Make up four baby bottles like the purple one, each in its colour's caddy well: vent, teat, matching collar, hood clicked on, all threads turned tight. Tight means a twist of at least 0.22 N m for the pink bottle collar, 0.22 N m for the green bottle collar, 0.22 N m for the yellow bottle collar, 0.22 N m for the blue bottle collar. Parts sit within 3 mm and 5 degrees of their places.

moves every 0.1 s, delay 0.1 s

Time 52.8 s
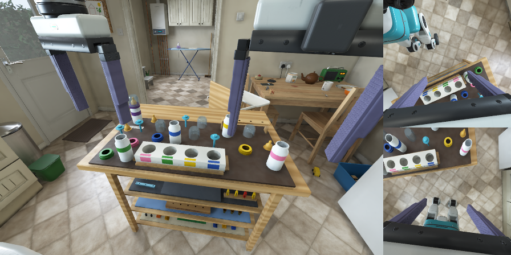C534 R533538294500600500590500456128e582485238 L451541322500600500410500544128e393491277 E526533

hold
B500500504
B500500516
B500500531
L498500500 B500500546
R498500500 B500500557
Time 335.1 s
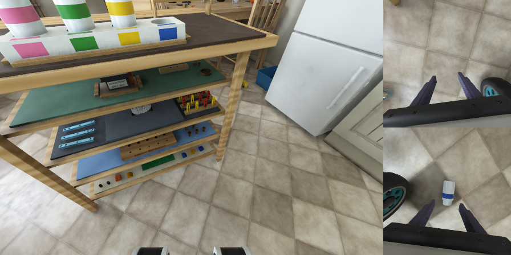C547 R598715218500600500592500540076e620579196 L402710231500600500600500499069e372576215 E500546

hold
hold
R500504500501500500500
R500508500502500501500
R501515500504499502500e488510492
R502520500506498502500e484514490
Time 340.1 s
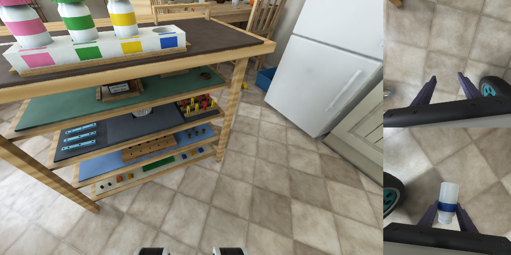C547 R598727220492598518590499543053e610588191 L402710231500600500600500499069e372576215 E500546

R500475500e502476498 L500475500e498476500
R500474500e502475496 L500474500e497475500
R500477500e501478498 L500478500e499478500
R500480500e500480501 L500481500e500480500
R500481500e499481501 L500481500e501480500
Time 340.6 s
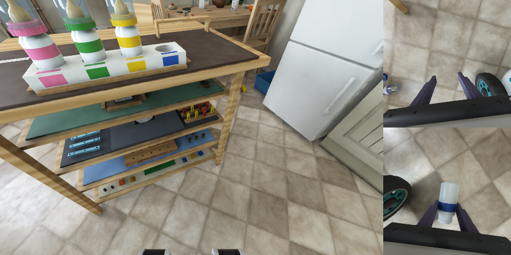C547 R598725220492598518590500543053e611586190 L402709231500600500600500500069e372574216 E500546

R500479500e500479500 L500478500e499478500
R500479501e500480500 L500479500e500479500
R500479500e500479500 L500480500e500479500
R499479500e500479500 L500479500e500479500
R500480500e500480500 L500479500e500479500
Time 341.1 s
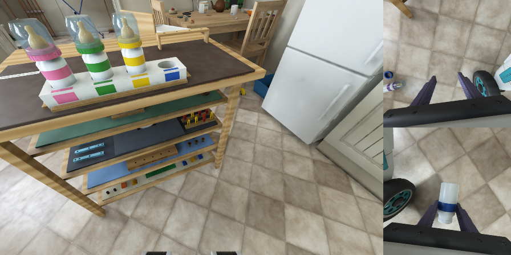C547 R598726220492598518590500543053e610587190 L402709231500600500600500499069e372574216 E500546

R500481500e500480500 L500480500e500480500
R500481500e500481500 L500481500e500481500
R500480500e500480500 L500481500e500481500
R500480500e500480500 L500481500e501480500
R500479500e500479500 L500479500e500479500
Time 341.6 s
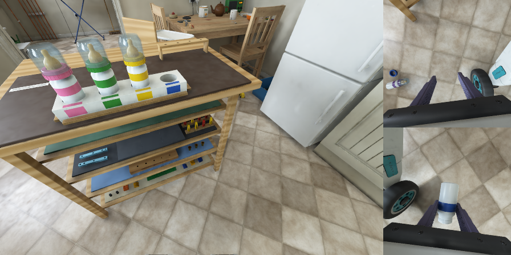C547 R598725220492598518590499543053e611587190 L402709231500600500600500499069e372574216 E500546

R500479500e500479500 L500479500e500479500
R500480500e500480500 L500480500e500480500
R500481500e500481500 L500481500e500481500
R500481500e500481500 L500481500e500481500
R500481500e500481500 L500481500e500481500
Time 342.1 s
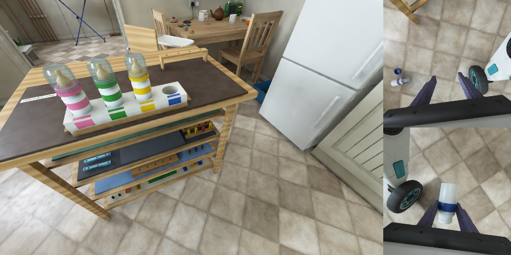C547 R598726220492598518590499543053e610586190 L402709231500600500600500499069e372573216 E500546

R500481500e500481500 L500482500e500481500
R500481500e500481500 L500482500e501481500
R500480500e500480500 L500480500e500480500
R500479500e500479500 L500479500e500479500
R500479500e500479500 L500479500e500479500
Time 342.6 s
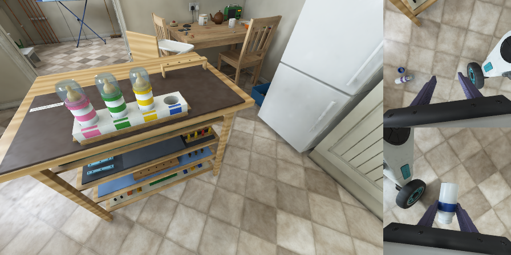C547 R598726220492598518590500543053e610587191 L402709231500600500600500499069e372574216 E500546

R500480500e500480500 L500480500e500480500
R500481500e500481500 L500481500e500480500
R500480500e500480500 L500480500e500480500
R500479500e500480500 L500480500e500479500
R500479500e500479500 L500479500e500479500
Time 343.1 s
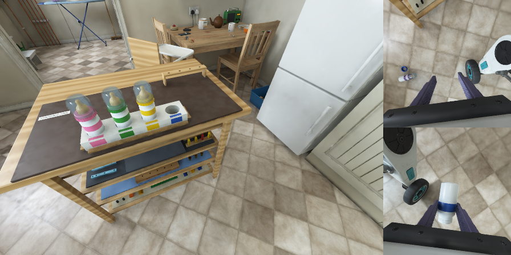C547 R598726220492598518590500543053e610586191 L402709231500600500600500499069e372573216 E500546

R500480500e500480500 L500480500e500479500
R500481500e500480500 L500480500e500480500
R500481500e500481500 L500481500e500481499
R500482500e499482501 L500483500e501482499
R500486500e497485504 L500486500e503485500
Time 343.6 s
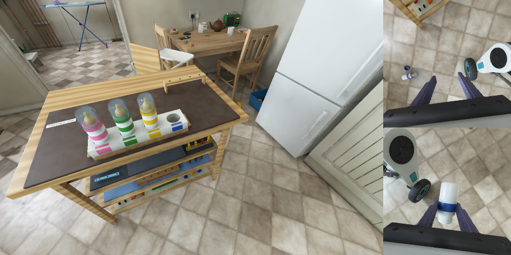C547 R598726220492598518590500543053e610586191 L402709231500600500600500499069e372574215 E500546

R500490500e498489503 L500490500e502488500
R500493500e499493501 L500493500e501493500
R500496500
hold
hold
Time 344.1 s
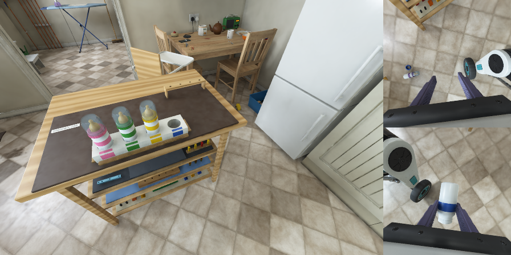C547 R598728220492598518590500543053e610588192 L402711231500600500600500499069e373576215 E500546

hold
R501499499498507501500
R502498498496515502500
R503497498493528503500
R504496497490539503500
